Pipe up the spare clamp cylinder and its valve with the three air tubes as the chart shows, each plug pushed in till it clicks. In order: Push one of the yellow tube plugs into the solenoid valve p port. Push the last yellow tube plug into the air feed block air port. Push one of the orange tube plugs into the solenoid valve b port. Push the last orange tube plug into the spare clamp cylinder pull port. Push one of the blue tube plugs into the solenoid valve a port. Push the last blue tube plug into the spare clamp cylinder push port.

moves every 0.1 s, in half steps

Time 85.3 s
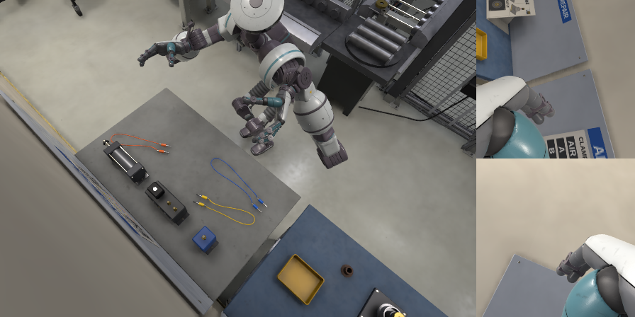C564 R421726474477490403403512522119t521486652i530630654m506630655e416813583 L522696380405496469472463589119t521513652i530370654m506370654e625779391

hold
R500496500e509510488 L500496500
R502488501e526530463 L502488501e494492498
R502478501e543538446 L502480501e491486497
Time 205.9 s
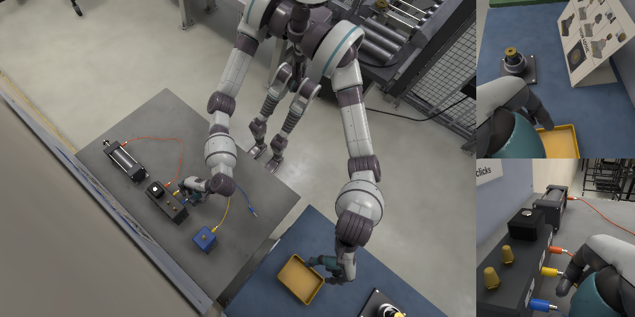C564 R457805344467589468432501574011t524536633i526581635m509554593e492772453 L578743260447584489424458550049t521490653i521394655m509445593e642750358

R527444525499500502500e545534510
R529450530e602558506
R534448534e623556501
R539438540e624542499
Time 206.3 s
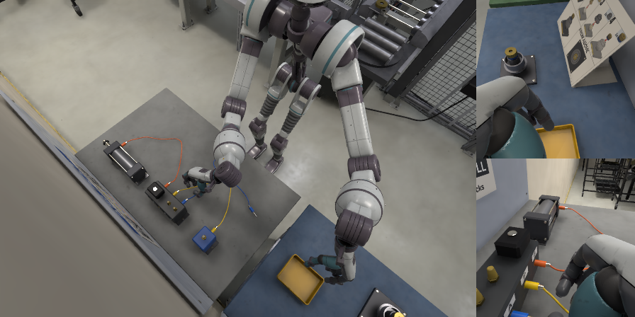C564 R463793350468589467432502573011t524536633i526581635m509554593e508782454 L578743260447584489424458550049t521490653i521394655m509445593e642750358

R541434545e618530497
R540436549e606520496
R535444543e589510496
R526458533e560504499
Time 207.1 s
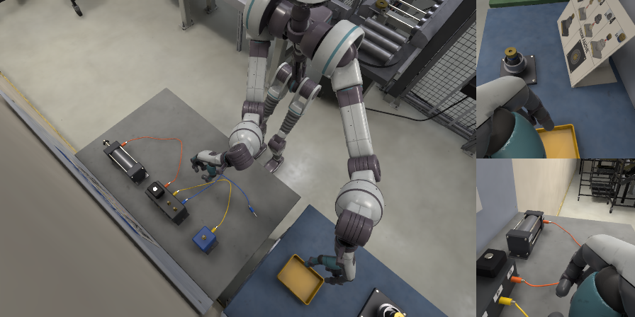C564 R472778361466588467432501574011t524536633i526581635m509554593e534787454 L578743260447584489424458550049t521490653i521394655m509445593e642750358

hold
B500500495
B500500481
B500500463
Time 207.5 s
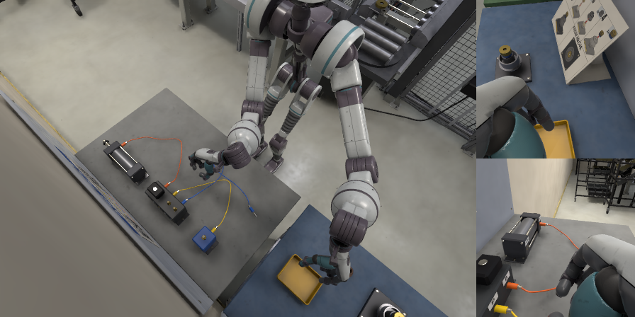C564 R467777365465588469435501576011t524536633i526581635m509554593e533787455 L570743260446584491426458553049t521490653i521394655m509445593e639750356

B500500449
B500500444
B500500449
B499500462
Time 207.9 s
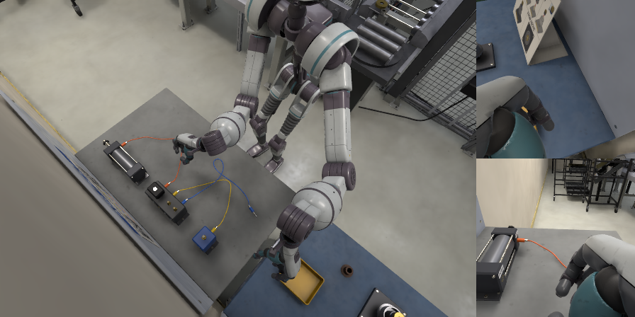C564 R446778386461588475448501585011t524536633i526581635m509554593e526787464 L530743266446584499435459564049t521490653i521394655m509445593e615750350

B499500481
hold
hold
hold
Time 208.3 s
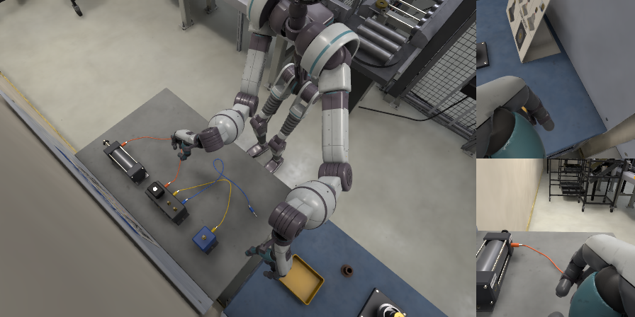C564 R445777388460588475449501586011t524536633i526581635m509554593e525787466 L528743267445584500436458565049t521490653i521394655m509445593e610749349

hold
hold
hold
hold
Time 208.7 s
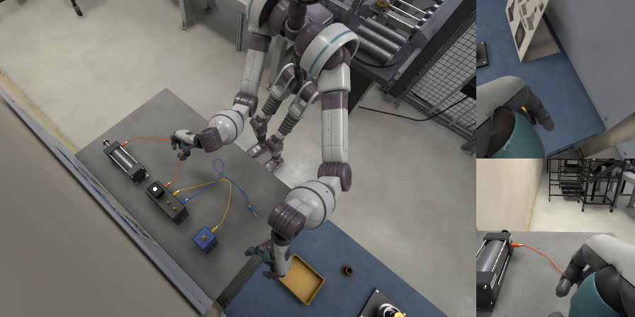C564 R444778388460588475449501586011t524536633i526581635m509554593e524787466 L527743267445584500436458565049t521490653i521394655m509445593e610750349

hold
hold
R490500528 L506520519498510499500t500499500i500501500
R480500559 L509538540494520498500t501495496i501505496
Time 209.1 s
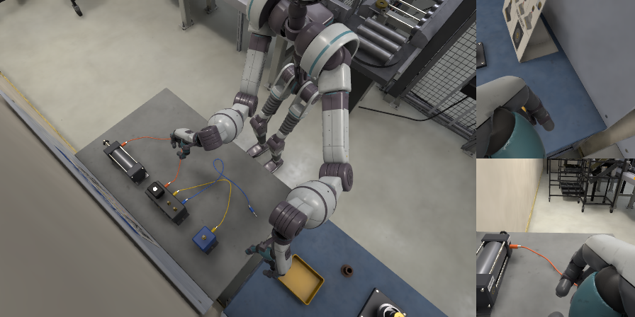C564 R444778390460588475449501586011t524536633i526581635m509554593e524788467 L528744268446584501438459567049t521490653i521394655m509445593e612751350

R473500584 L512546547492528497500t502491488i502508490
R470498593 L515540546491534497500t502489481i502509485
R468500599 L514544543491538497500t502492485i503508485
R468502597t500497500i500502500 L512546543490538498500t501493492i502508491
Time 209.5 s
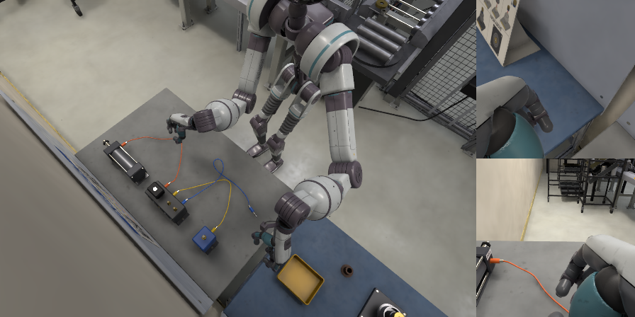C564 R436778412460588475449502586011t524536633i526581635m509554593e522796478 L531755280450586509458466584029t524476635i524408637m509445593e625758355

R467500596t500494500i499506500 L513544541490538498500t500492498i501509497
R468500597t500490502i499509500 L512544543490536498500t500490499
R468500599t500490502i498510501e480528559 L512544543491536501500t500493500i501505500
R468502597t498490507i497510507e476526564 L512544543490538503500i500505500
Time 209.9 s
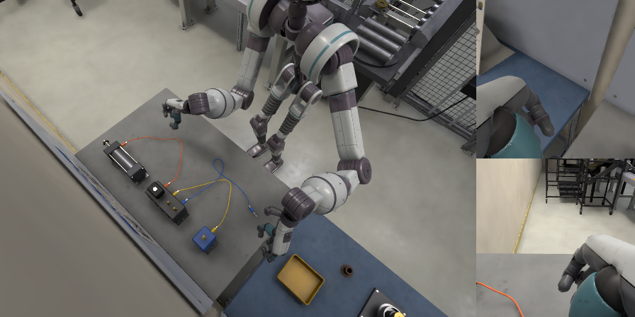C564 R430778430460588475449502586025t524526634i525590635m509554593e520802491 L533764288453587514479473594016t524467633i525416636m509445593e639763362

R468500597t497490512i497507511e476522564 L512544543490538503500t500501500i500504500
R468500597t497490515i497510516e478520564 L512544543490536503500t500501500
R468500597t500492512i499509512e476520566 L512546543492536504500
R466500598t502495506i500506506e475518568 L509546544492536505500t500499499i500502499m500500499
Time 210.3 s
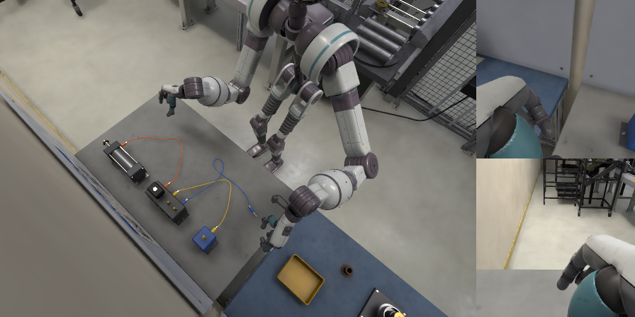C564 R422778454461588475449502586047t521512652i521605654m509554593e515807505 L536774299457588521510481598013t524467634i526419636m509445593e650768370

R467498596e478514566 L510546542492536505500t500498500i500500499m499500500
R467498596t500498501e483512564 L510546542492538505500t500498500m500500501
R468500597e488512562 L511546540492538505500i500499500m500500501
R468500597t499499500e490510560 L510548542493536506500
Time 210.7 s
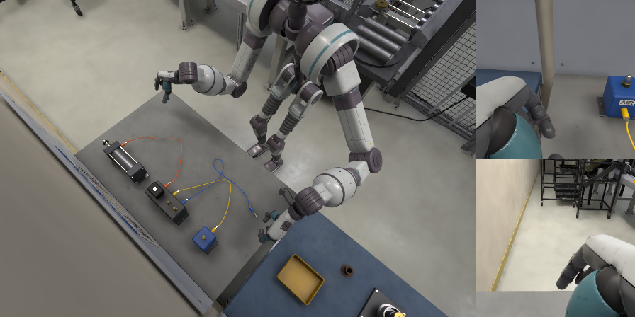C564 R415778475461588475449502586049t522510653i522606654m509554593e511810519 L539784308460588527537489592012t524465633i526419635m508446593e659772379

R469500595e491508559 L508548541495536509500
R471500590e493506555 L508548541495536509500
R474500578e487504559 L506550541495536509500
R479500563e483500558 L504550540495536509500
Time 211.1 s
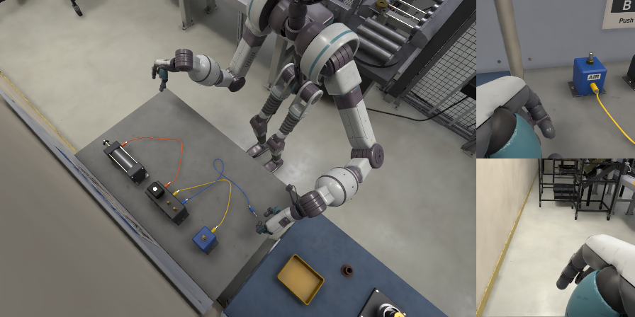C564 R409778493461588475449502586049t522510653i522606654m509554593e509811531 L540795318463587533561496579011t524464633i526419635m508446593e665775386

R489498536e489500536 L501552537495530507500
R496500511 L498548533498524506500
L497532520
R501500498 L498512506
